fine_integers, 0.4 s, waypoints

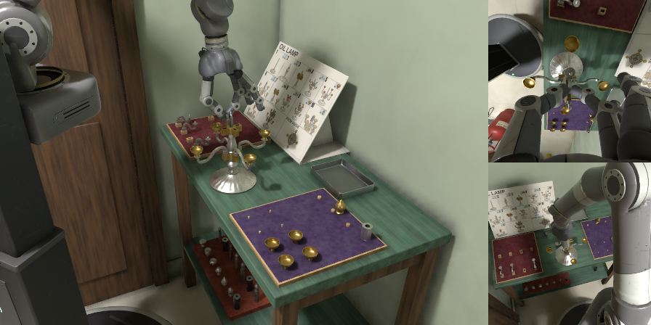R 457 -228 215, 2 -9 -100, 83 -56 7, 0, tips 0 -13 175, 30 94 176, 0 11 178, -30 95 176. Base. Camera -516 -772 712, 77 38 -51, 44 -90 -1
45735,-22845,21513,26981,14321,-355,27,0,-1257,17532,3034,9441,17631,0,1099,17751,-3034,9450,17596,0,0,0

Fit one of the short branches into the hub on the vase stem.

45646,-22780,21160,26980,14322,-350,0,0,-234,17113,3034,9449,17624,0,-791,16852,-3034,9458,17589,25,-2,-3
